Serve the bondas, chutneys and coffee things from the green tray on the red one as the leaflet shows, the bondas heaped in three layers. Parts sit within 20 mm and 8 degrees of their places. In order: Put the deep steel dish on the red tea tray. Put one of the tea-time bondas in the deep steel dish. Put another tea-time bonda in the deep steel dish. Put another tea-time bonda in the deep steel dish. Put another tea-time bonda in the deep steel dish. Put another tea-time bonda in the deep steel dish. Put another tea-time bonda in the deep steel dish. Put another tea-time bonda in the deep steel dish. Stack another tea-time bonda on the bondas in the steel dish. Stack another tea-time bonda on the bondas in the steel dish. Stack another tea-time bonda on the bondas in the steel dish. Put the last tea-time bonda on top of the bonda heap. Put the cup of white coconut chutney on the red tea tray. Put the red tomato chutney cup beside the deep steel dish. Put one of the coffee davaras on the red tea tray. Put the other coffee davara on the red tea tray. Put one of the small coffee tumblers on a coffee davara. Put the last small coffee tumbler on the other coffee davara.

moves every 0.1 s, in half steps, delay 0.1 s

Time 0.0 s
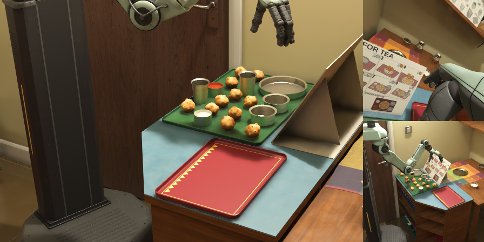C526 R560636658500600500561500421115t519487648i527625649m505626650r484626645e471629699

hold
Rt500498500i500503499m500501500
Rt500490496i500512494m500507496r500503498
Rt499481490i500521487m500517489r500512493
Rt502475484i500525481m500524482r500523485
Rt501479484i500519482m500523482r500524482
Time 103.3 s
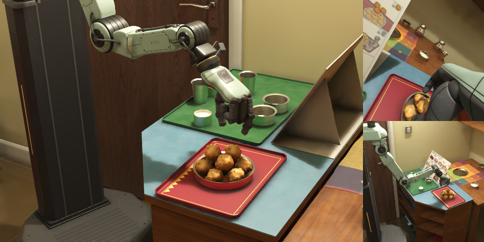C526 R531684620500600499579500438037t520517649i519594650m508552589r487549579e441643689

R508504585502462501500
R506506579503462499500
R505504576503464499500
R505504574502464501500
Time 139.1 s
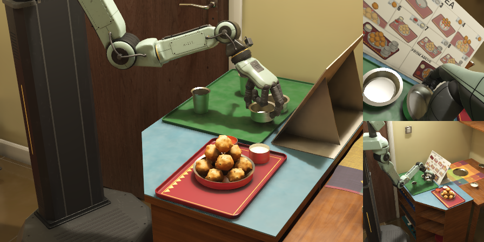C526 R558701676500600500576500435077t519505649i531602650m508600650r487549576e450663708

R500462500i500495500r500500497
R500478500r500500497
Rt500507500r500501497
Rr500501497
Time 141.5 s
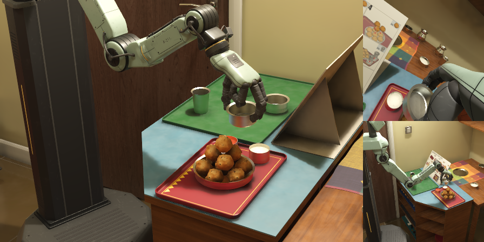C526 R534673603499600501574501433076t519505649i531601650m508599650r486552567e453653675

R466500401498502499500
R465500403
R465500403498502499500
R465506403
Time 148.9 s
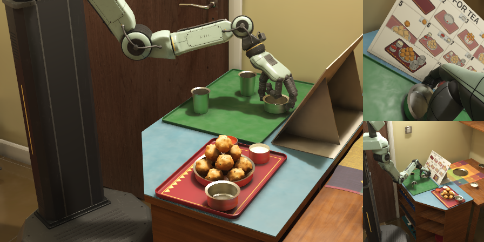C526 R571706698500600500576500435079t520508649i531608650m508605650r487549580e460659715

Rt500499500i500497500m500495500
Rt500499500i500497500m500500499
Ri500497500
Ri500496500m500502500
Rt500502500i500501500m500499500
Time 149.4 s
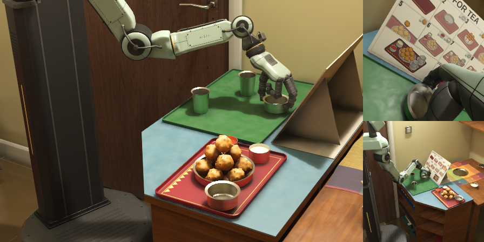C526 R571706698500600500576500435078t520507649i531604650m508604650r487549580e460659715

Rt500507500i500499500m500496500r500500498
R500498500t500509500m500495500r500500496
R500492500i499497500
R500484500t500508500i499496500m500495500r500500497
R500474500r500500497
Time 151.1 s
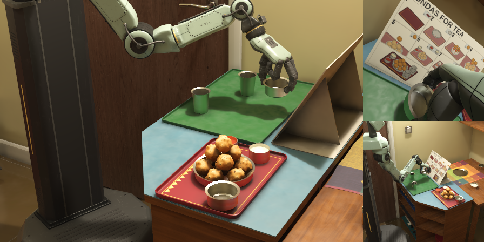C526 R570685696500600500575500433075t520509649i531604650m508602650r487551567e463657715

R475422463500506500500
R462432442499508502500
R453458425501508503500
R447480415501508503500
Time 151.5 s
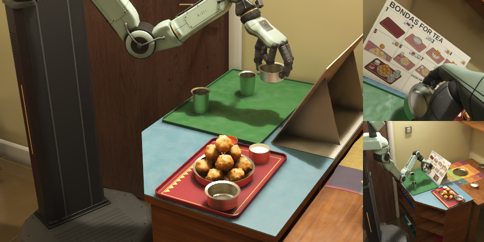C526 R562673683500600501571500429075t520509649i531604650m508602650r487551567e463657711

R442494410499510502500
R441500412500510500500
R443502413500510500500
R444500411499510502500
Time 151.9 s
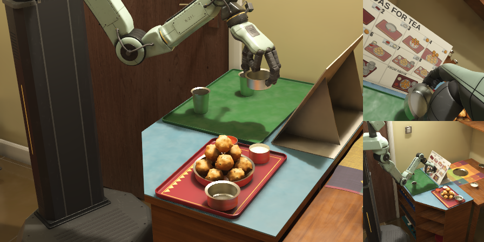C526 R549673663500600501565500424075t520509649i531604650m508602650r487551567e456660704

R444500411499510502500
R441500412499510502500
R441500412499512502500
R443500413500512500500
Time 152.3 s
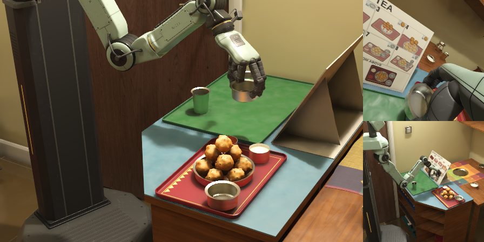C526 R538673645500600501560501420075t520509649i531604650m508602650r487551567e450661697

R443500413498510499500
R444500411497512501500
R443500413499512502500
R443500413500512500500
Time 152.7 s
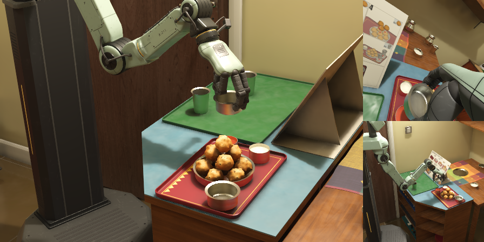C526 R525673626500600501553501415075t520509649i531604650m508602650r487551567e446662690

R443498413500510500500
R443498413497510501500
R442500410497510501500
R443502413500510500500
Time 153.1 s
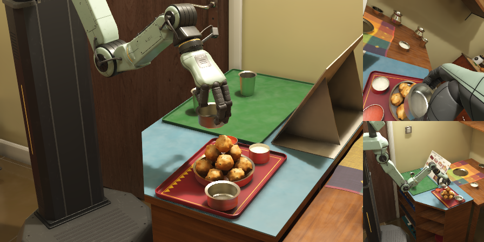C526 R512673606500600501546501411075t520509649i531604650m508602650r487551567e443660682

R443502413500510500500
R445506414497510501500
R447526422497510501500
R456550432497508501500
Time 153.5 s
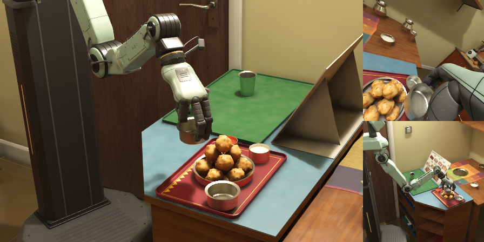C526 R500676587500600501539501408075t520509649i531604650m508602650r487551567e440658674

R468574450498508499500
R479586468498508499500
R488586484497506501500
R494576494497504501500
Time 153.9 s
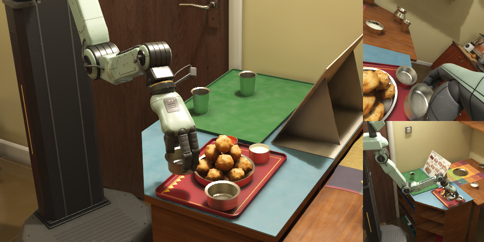C526 R495693578500600501534501406075t520509649i531604650m508602650r487551567e436659674

R498564499
R500550500
R501536503
R501524503
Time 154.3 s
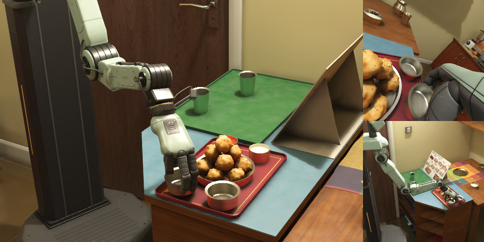C526 R494705578500600501533501406075t520509649i531604650m508602650r487551567e435660676

hold
hold
Rt500506500i500498500m500497500r500501500
Rt500502500i500499500m500499500r500501500
Rt500499500i500501500m500501500r500499500
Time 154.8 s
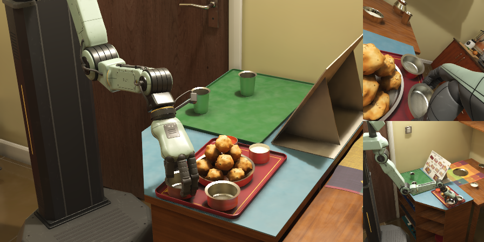C526 R495706578500600500533500406078t519508648i531605650m508604650r487551567e434661677

Rr500499500
Rt500499500i500501500m500501500
Rt500499500i500501500m500501500
R500498500t500497500i500503500m500503500
R500494500t500493500i500507500m500507500r500499504
R500480500t500491500i500509500m500510500r500499506
R500464500t500490500i499509500m500511500r500497508
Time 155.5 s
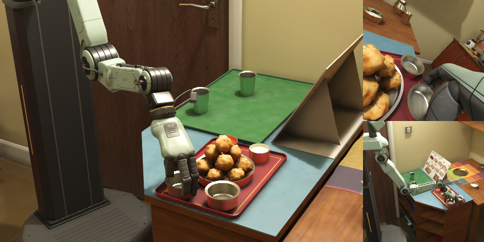C526 R495704578500600500533500406091t519501649i531612650m508611650r487550571e435661677

R500454500t500492500i500507500m500508500r500499507
R500452500t500496500i500503500r500500506
R500468500
Rr500500502
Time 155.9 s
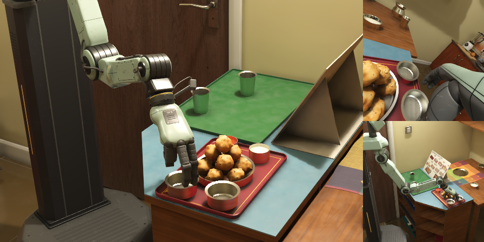C526 R494695578500600500533500406106t519494649i531618650m508618650r487549579e435660675

hold
hold
R502484501t500504500i500497500m500496500
R502466505t500508500i500493500m500493500
R503452523500498500500t500510500i500491500m500490500
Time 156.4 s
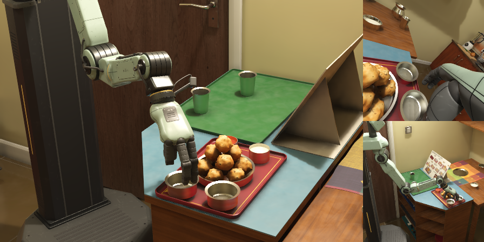C526 R495693578500600500533500406101t519496649i531616650m508616650r487548580e436659675

R505446544500496500500t500510500i500490500m500490500
R509456569500494500500t500505500i500496500m500495500
R514472590502494501500t500504500i500496500m500496500
R513488599502492501500t500503500i500499500
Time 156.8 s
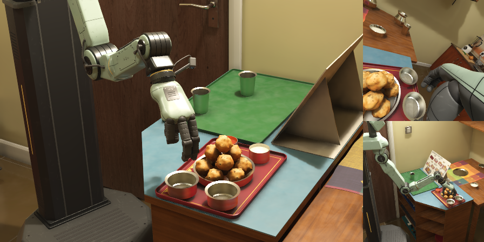C526 R496683590500600499536499407081t519506649i531607650m508606650r487548580e435663682

R514498602502492501500t500501500m500499500
R514502602502492501500t500501500m500499500
R514502602503492499500i500499500
R516502603504492500500
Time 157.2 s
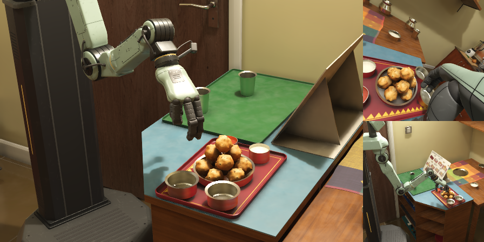C526 R499682615500600499542499409077t519508649i531605650m508604650r487548580e430667695

R514502602503490502500
R513502604502490501500
R514502602502490501500
R514502602502490501500
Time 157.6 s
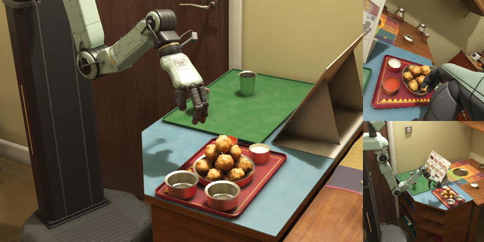C526 R502682638500600499548499413077t519509649i531605650m508604650r487548580e425670705

R516502603503492499500
R516502603503492499500
R514500602502490501500
R514502602502490501500
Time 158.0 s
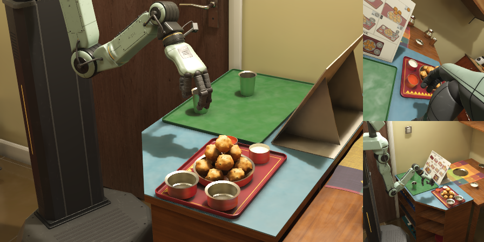C526 R505682657500600499553499415077t519509649i531605650m508604650r487548580e419671712

R514502602503492499500
R513502604504492500500
R514502602503492502500
R515506596502494501500
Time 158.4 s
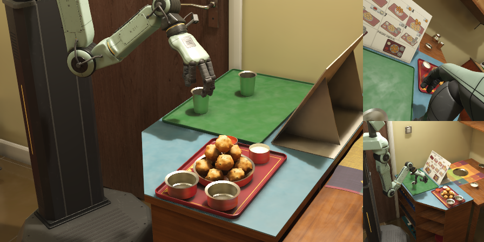C526 R508682683500600499559500419077t519509649i531605650m508604650r487548580e416672715

R514510586
R508516564502496501500
R505518540
R503514520
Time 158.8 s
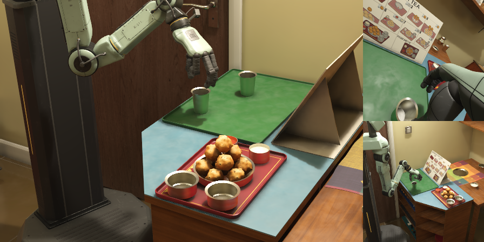C526 R510684696500600499560499420077t519509649i531605650m508604650r487548580e415672716

R502504505503500499500
hold
R500500500
R500504500t500502500i500499500m500498500
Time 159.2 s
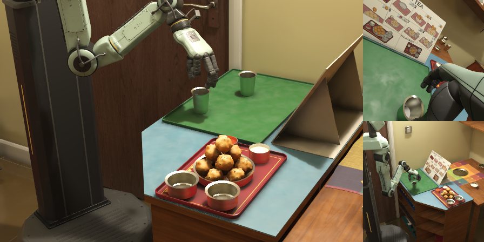C526 R510685698500600500560500420077t519509649i531605650m508604650r487548580e415672716

R500526500t500505500i500496500m500495500
R500548500i500496500m500495500
R500554500t500505500i500496500m500495500
R500546500t500504500i500496500m500495500
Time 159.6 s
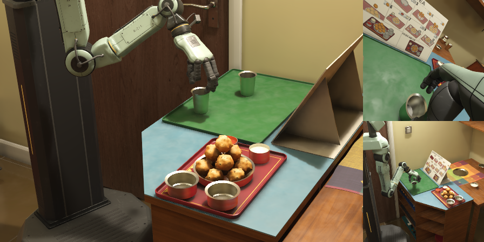C526 R510692698499600500561501420068t520513649i531601650m508599650r487548580e410672716

R500526500t500504500i500495500m500495500
Rt500504500i500495500m500495500
Rt500504500i500495500m500495500
Rt500504500i500495500m500495500
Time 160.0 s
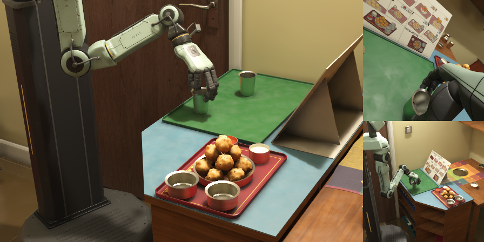C526 R510697698500600500561500420058t520517649i531595650m508593650r487548580e409672716

Rt500504500i500495500m500495500
Rt500504500i500495500m500495500
Rt500499500i500494500m500499500
Ri500494500m500501500
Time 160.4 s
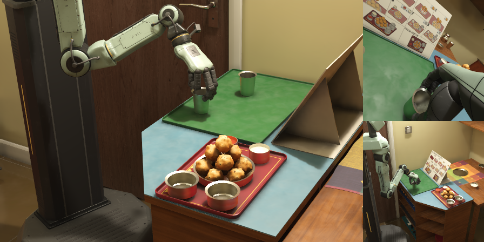C526 R510697698500600500561500420050t520520649i531589650m508589650r487548580e409672716

Rt500503500i500499500m500498500
Rt500509499i500499499m500496499r500500498
Rt501512499m500495499r500500496
Rt501509499i499497499
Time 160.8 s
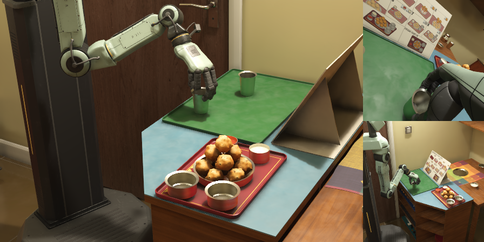C526 R510697698500600500561500420049t520520649i531588650m508588650r487548578e409672716

Rt500509499i499495500m500495499r500500496
Rr500500497
R500492500r500500497
R500484500i500496499r500501497
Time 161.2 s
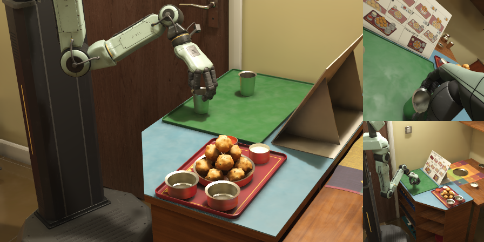C526 R510697698500600500561500420048t520521649i531588650m508588650r487549574e409672716

R500474500
R500466500r500501497
R500462500
R500464500r500501497
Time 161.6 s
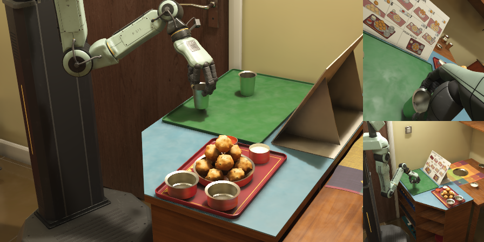C526 R510691698500600500561500420048t520521649i531588650m508588650r487550570e412672716

R500478500
hold
R500498500r500501499
hold
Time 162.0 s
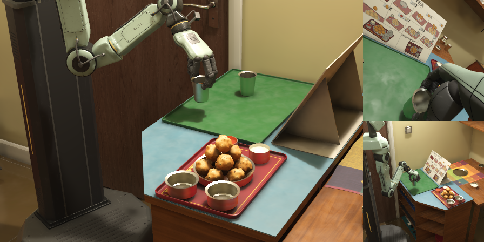C526 R510687698500600500561500420048t520521649i531588650m508588650r487551568e414672716

R500496500
R499482497
R497466489
R493454468
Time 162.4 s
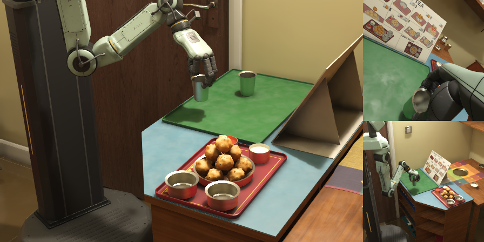C526 R510684697500600500561500420048t520521649i531588650m508588650r487551567e416672716

R487452442
R481464419
R476482404
R474494398
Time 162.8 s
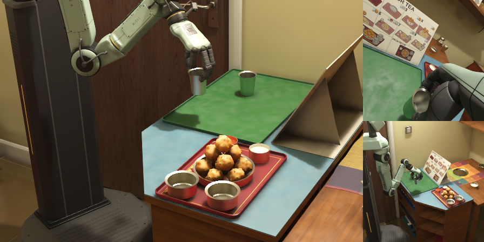C526 R507675683500600501561501421048t520521649i531588650m508588650r487551567e419671714

R474498398
R477500398
R478500396
R481500395
